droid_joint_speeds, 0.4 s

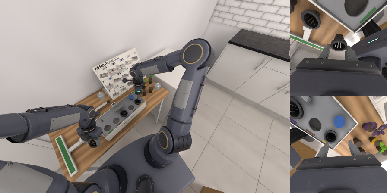R joints 17 27 24 106 -37 57 -34, 442 -222 129, 0 0 -100, 88 -47 0, 64. L joints -29 29 -8 124 -25 62 0, 280 159 110, -29 27 -92, -68 -73 0, 53. Torso joints 505. Base. Camera 35 -37 709, 51 -30 -81, -50 -86 0

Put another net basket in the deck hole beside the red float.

[0.22, 0.20, -0.06, -0.70, 0.07, 0.31, -0.55, 0.33, -0.24, 0.11, 0.08, -0.60, 0.24, 0.55, 0.00, 0.61, 0.000, 0.000, 0.000, 0.000]
